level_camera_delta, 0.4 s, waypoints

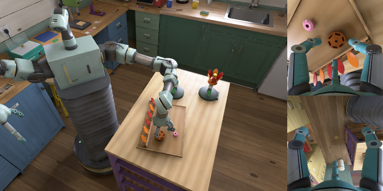R -552 645 408, 0 100 0, 89 0 46, 142, tips 0 -82 147, 71 41 147, -71 41 147. L 97 912 586, 0 100 1, -43 1 -90, 80, tips 0 48 146, 42 -24 147, -42 -24 147. Base. Camera 991, 0 73 69, 100 0 0

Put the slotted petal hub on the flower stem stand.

R500500500500500500500 L501555495499500500501t500500500i500500500m500500500
